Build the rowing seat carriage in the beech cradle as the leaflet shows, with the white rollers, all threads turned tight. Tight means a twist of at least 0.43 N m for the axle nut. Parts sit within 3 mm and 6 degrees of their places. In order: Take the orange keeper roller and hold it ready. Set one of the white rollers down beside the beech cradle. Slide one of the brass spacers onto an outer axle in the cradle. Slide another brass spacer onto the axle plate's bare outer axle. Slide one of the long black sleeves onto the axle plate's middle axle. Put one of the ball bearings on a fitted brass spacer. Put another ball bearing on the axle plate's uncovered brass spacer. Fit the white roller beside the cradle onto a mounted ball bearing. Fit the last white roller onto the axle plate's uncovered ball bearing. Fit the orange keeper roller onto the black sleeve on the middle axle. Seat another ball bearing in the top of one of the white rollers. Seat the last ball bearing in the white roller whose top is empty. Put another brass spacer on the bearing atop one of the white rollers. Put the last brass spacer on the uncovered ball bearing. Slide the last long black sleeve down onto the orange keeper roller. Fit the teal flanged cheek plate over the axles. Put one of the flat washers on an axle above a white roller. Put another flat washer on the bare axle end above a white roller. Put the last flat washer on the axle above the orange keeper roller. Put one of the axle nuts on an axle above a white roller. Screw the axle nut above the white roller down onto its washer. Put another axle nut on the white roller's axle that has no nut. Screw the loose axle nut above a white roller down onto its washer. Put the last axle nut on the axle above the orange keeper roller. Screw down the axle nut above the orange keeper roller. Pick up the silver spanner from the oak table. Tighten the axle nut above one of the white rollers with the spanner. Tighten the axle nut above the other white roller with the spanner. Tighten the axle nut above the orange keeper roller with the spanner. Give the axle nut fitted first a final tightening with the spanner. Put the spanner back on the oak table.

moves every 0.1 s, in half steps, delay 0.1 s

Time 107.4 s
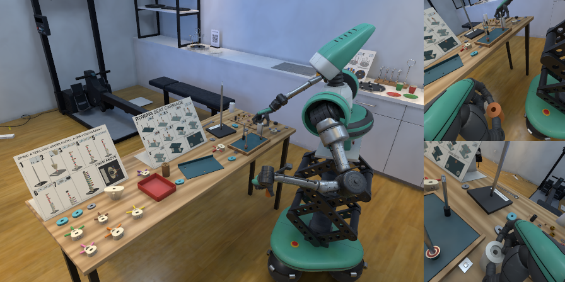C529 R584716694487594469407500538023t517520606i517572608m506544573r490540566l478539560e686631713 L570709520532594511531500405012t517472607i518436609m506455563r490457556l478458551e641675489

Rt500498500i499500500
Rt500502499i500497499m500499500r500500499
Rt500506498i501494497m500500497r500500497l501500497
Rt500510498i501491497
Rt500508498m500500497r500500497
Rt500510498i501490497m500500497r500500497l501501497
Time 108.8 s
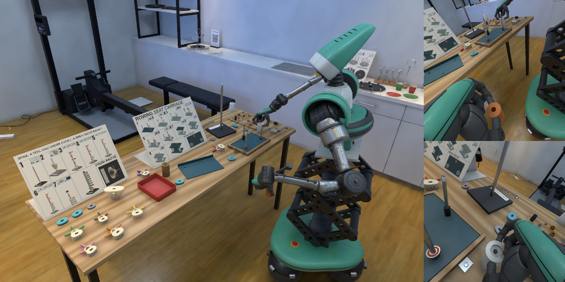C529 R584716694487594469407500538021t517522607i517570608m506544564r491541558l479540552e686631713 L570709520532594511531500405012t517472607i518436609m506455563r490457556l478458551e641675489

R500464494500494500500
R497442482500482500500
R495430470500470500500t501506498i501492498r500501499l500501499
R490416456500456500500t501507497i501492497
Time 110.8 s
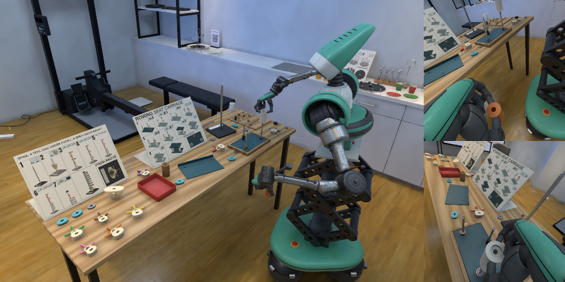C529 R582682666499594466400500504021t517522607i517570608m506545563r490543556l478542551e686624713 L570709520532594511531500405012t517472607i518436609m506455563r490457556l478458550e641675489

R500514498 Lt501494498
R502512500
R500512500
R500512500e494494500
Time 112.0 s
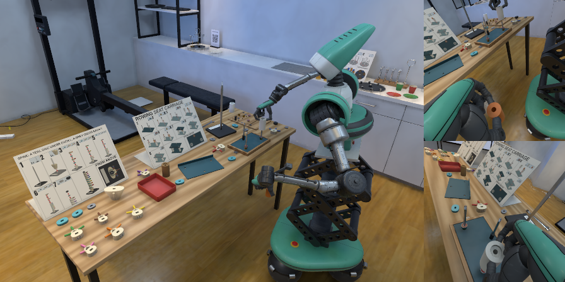C529 R583695666499594465400500504021t517522607i517570608m506545563r490543556l478542551e683625713 L570709520532594511531500405012t518472607i518436608m506455563r490457556l478458551e641675489

R500562500
R500548500
R502534500t500507497i501492497
R500516500t500502499i500497499
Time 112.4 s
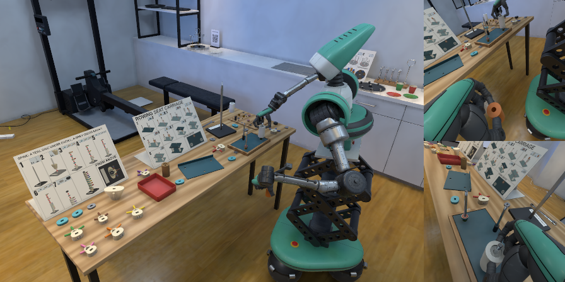C529 R582707666499594465400500504021t516522607i517570608m506545563r490543556l478542551e679629714 L570709520532594511531500405012t518472607i518436608m506455563r490457556l478458551e641675489

Rt500499500i500501500
Rt500498500i500501500
Rt500497500i500502500
Rt499497500i500502500
Rt497494502i499506500m500500502r500499501l500499501
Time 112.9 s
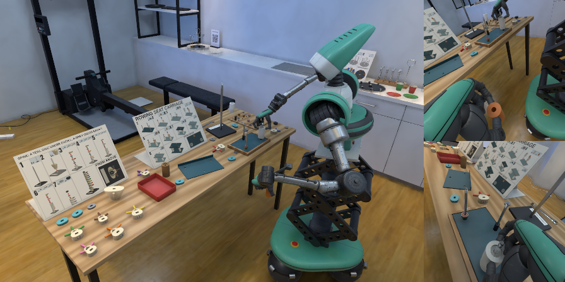C529 R583708666499594465400500504025t517519607i517573608m506545563r490543556l478542551e678629714 L570709520532594511531500405012t518472607i518436608m506455563r490457556l478458551e641675489

Rt498494504i498508503m500499506r500499502
Rt500496502m500500506r500498506l500499504
Rm500500506r500499505l500499504
Rm500500506l501499506
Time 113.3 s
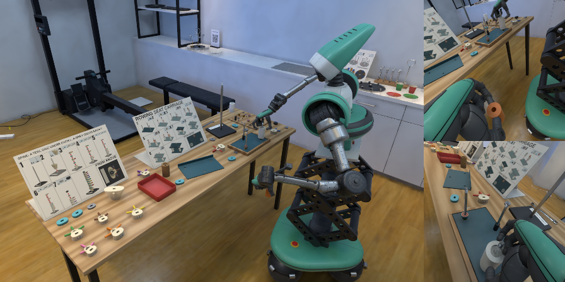C529 R583708666499594465400500504034t515513610i515580611m506544568r490541559l478540553e678629714 L570709520532594511531500405012t518472607i518436608m506455563r490457556l478458551e641675489

Rm500500503r500500502
Rm500500503r500500502l501499504
Rm500500504r500500502l500500502
Rr500500502
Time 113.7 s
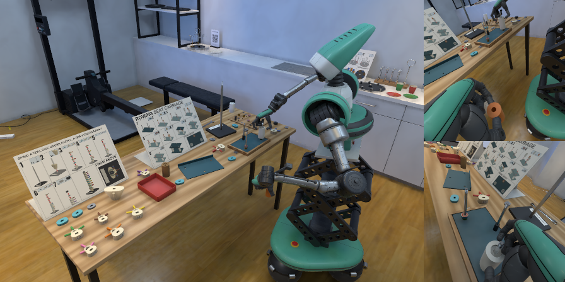C529 R583708666498594466400500504034t516513609i515581611m506544572r490541563l479539559e678629714 L570709520532594511531500405012t518472607i518436608m506455563r490457556l478458550e641675489

Rm500500504r500500502
hold
R500500500r500500502
R500484502i500499499
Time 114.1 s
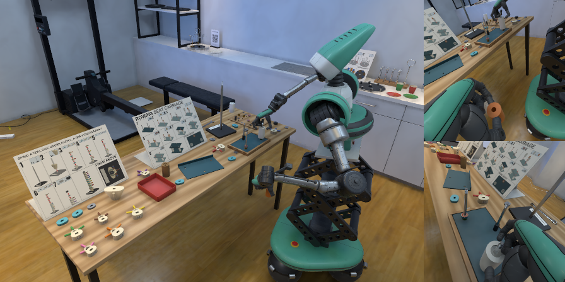C529 R583708666498594466400500504034t516513609i515581611m506543575r490541565l478539559e678629714 L570709520532594511531500405012t518472607i518436608m506455563r490457556l478458551e641675489

R500466510
R499450532500504500500m500500499
R500450556500510500500m500500498
R493460588500528500500
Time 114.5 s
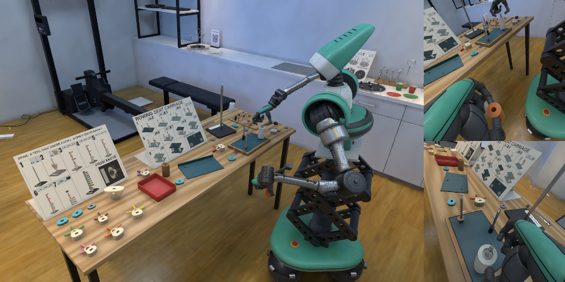C529 R582700672497594466400500507034t516513609i515580610m506544575r490541566l478539559e684627713 L570709520532594511531500405012t518472607i518436608m506455563r490457556l478458550e641675489

R486476613500546500500 Lt499493497
R484486625500556498500
R483488629500558500500e510496498
R483488629500560500500e500492500
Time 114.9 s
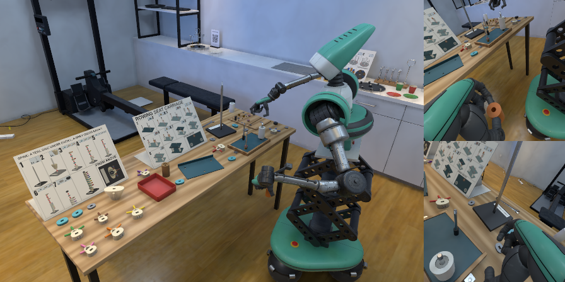C529 R579696696486594468409501542034t516513609i515580610m506544575r490541566l478539559e689627712 L570709520532594511531500405012t517472607i518436608m506455563r490457556l478458550e641675489

R483486629500560500500e492490502
R482488625502558500500
R482488617502554500500
R485490595502544500500
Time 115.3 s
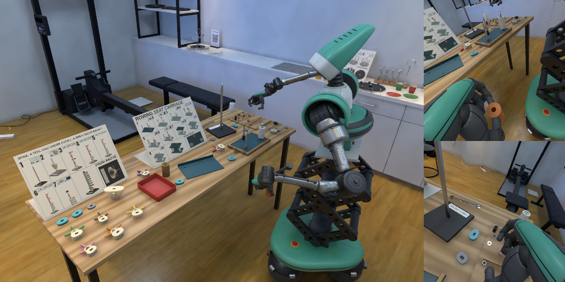C529 R575694719476594476430501571034t516513609i515580610m506544575r490541566l478539559e687626713 L570709520532594511531500405012t517472607i518436608m506455563r490457556l478458551e641675489

R490492568502534500500
R493496536
R496498512502506500500
R498500500500502500500
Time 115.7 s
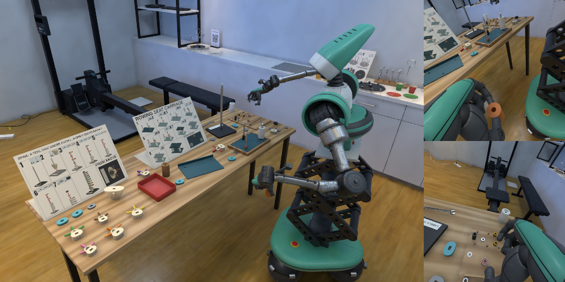C529 R573693731472594481445500583034t516513609i515580610m506544575r490541566l478539559e683625713 L570709520532594511531500405012t517472607i518436608m506455563r490457556l478458550e641675489

hold
hold
B500499501
B500493508
B500481520
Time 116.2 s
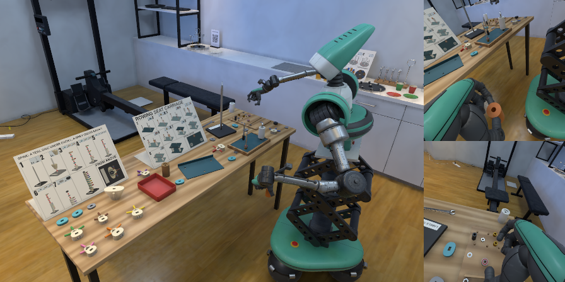C529 R573693731472594481445500584034t516513609i515580610m506544575r490541566l478539559e682625714 L570709520532594511531500405012t517472607i518436608m506455563r490457556l478458550e642675490

B500468535
B501457546
R504502508 B501451553
B501449555
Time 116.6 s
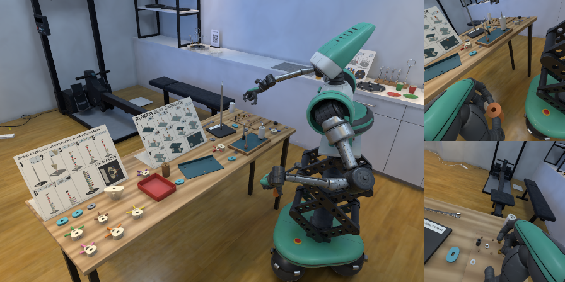C529 R564692734474594479437500578034t516513609i515580610m506544575r490541566l478539559e673625731 L583709523531594514541500409012t517472607i518436608m506455563r490457556l478458551e660675502

B501453552
B501460544
B500471532
B500484517
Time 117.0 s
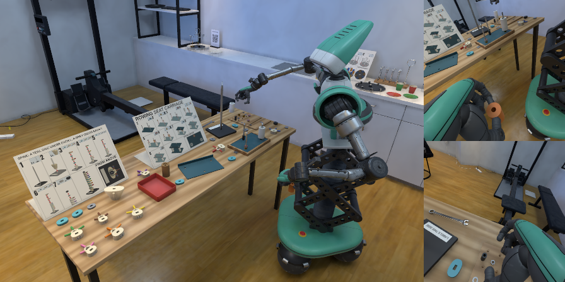C529 R552693736477594475427501568034t516513609i515580610m506544575r490541566l478539559e662625746 L600709530529594518553500415012t517472607i518436608m506455563r490457556l478458550e678675518

hold
hold
hold
hold
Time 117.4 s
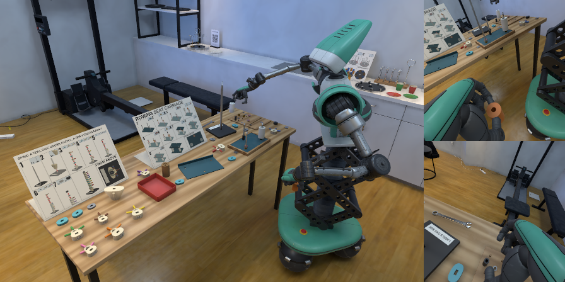C529 R550692735478594475426500567034t516513609i515580610m506544575r490541566l478539559e661625747 L602710530528594519555500416012t517472607i518436608m506455563r490457556l478458550e679675519

hold
hold
hold
R495506522500504500500
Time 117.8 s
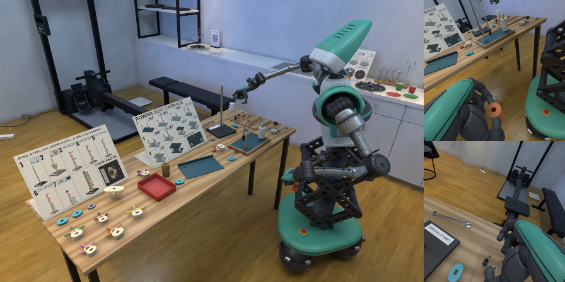C529 R551693736478594475426500567034t516513609i515580610m506544575r490541566l478539559e661625747 L602709531528594519555500416012t517472607i518436608m506455563r490457556l478458550e679675519

R492514550500510500500
R487524583500514500500
R482530601500518500500
R478534611500520502500
